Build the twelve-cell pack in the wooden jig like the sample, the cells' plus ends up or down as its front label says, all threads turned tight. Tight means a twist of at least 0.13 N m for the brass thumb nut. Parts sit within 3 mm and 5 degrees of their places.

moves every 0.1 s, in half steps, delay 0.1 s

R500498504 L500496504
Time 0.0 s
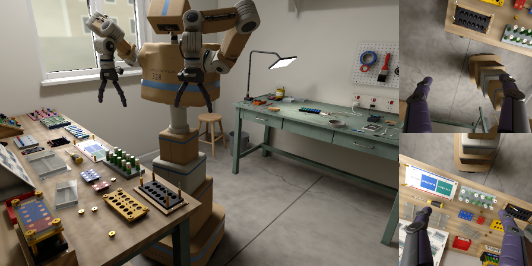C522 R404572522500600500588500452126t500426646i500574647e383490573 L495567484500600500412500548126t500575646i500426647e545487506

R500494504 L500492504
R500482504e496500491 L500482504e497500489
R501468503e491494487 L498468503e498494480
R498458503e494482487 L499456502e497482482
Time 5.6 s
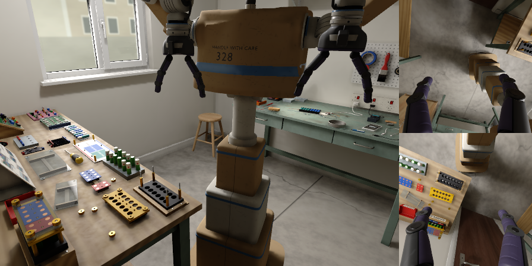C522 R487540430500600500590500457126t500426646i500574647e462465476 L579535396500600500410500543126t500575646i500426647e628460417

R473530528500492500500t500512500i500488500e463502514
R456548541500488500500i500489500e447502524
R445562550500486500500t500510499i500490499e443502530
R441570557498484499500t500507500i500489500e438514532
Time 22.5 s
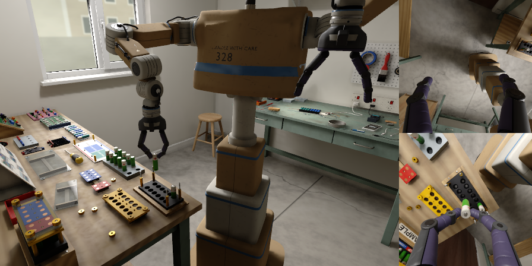C522 R463602448500600500600500510012t500486645i500514646e434506484 L579535396500600500410500543126t500575646i500426647e628460417

R539516444
R520526472497502501500e538518477
R504520493e517508492
Re508502495
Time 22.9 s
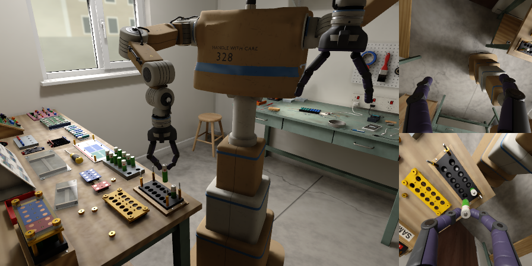C522 R472606435500600501600500507012t500486645i500514646e447509474 L580535395500600500410500543126t500575646i500426647e628460417

R498500503
hold
hold
hold
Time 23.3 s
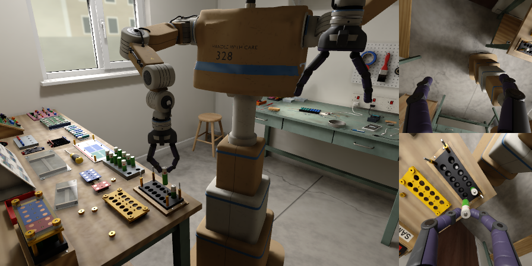C522 R472607435500600500600500507012t500486645i500514646e447509474 L579535396500600500410500543126t500575646i500426647e629460416

hold
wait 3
R499498506
hold
hold
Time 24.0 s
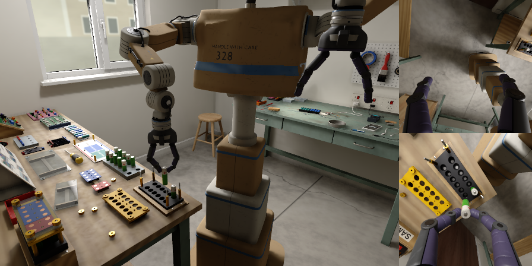C522 R472607435500600500600500507012t500486645i500514646e447509474 L579535396500600500410500543126t500575646i500426647e629460416

R498496503
hold
R500508504
R500532504498500499500
R498554503
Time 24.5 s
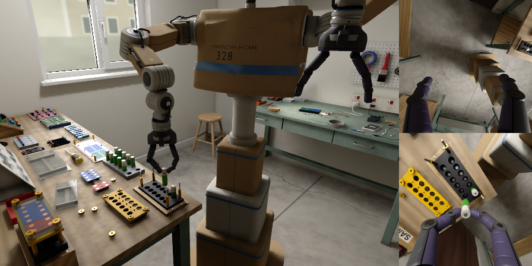C522 R472609435500600500600500507012t500486645i500514646e447510474 L579535396500600500410500543126t500575646i500426647e629460416

R497570505497500501500
R498566503
R500548504
R500532504
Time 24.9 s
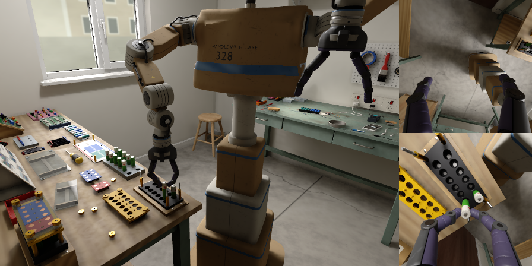C522 R471623436500600499600500507012t500486645i500514646e450519475 L579535396500600500410500543126t500575646i500426647e629460416

R499522502498500499500
R499516502
R500506504
R500500504
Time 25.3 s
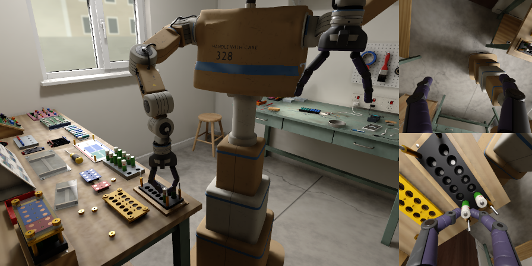C522 R471628435501600499600499507012t500486645i500514646e453524475 L579535396500600500410500543126t500575646i500426647e629460416

hold
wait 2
R498498503500498500500t500509496i500487495
Rt500501500i500499500
R501496503t500498500i500502500
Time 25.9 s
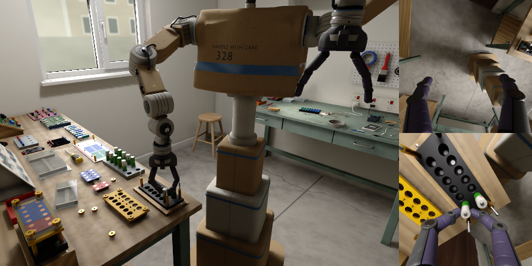C522 R471629435501600499600499508012t500485645i500515646e453524475 L579535396500600500410500543126t500575646i500426647e629460416

R501492503500502500500t500496500i500503500
R500472504
R496450507
R486434519i500501500
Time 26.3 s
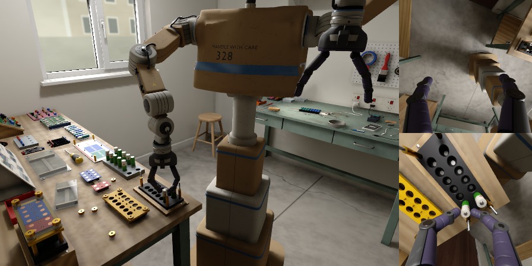C522 R471626435501600499600499507019t500482646i500517646e452522475 L579535396500600500410500543126t500575646i500426647e629460416

R468430536t500499500i500501500
R448454557i500501500
R432480575502502501500i500501500e428478554
R424496584t500499500e430482562
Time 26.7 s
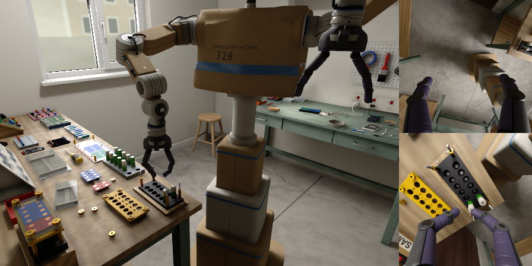C522 R465614442500600498600500507021t500481646i500519646e439514481 L579535396500600500410500543126t500575646i500426647e629460416

R424498584503502499500i500501500
R425498583
R427498582500502500500
R426498584500502500500
